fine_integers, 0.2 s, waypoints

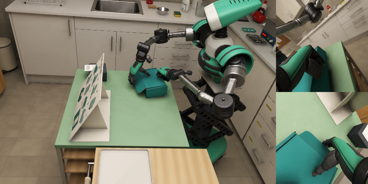R 518 -19 861, -45 -10 -89, 86 20 -46, 96, tips 15 -15 122, 21 105 124, 4 106 126, -13 107 122, -28 104 102. L 369 -20 863, 8 -35 -93, -18 91 -36, 0, tips 21 -44 81, 18 -47 124, 6 -43 75, -10 -40 66, -22 -39 60. Base. Camera 814 1175 1683, -19 -78 -60, -98 17 9
51800,-1939,86072,-17351,-21823,5288,9600,1486,-1545,12182,2072,10506,12436,419,10624,12552,-1257,10666,12202,-2806,10424,10229,36874,-1973,86253,-2964,30255,-5660,0,2149,-4403,8061,1778,-4656,12411,611,-4327,7471,-957,-4048,6600,-2198,-3879,5974,0,0,0

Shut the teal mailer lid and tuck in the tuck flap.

51839,-1977,85902,-17363,-21847,5273,9111,1535,-893,12433,2088,10753,12326,412,10582,12540,-1254,10636,12201,-2828,10400,10259,36940,-1993,86207,-2964,30281,-5671,0,2136,-4464,8072,1752,-4856,12463,601,-4354,7509,-953,-4040,6599,-2193,-3880,5968,2,10,-4
